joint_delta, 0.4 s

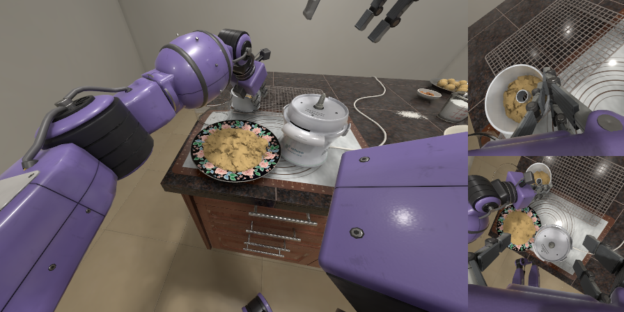R joints 83 147 -35 105 -43 87 33, 399 -443 1216, 29 7 -96, -46 -86 -20, 128. L joints 125 0 -61 48 -103 59 -3, 610 -459 981, 20 -62 -76, -97 -26 -5, 5. Torso joints 336. Camera 194 -47 1261, 56 -40 -72, -58 -81 0

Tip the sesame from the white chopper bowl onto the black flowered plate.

R500500500500500500500501 L550512522502524541507495
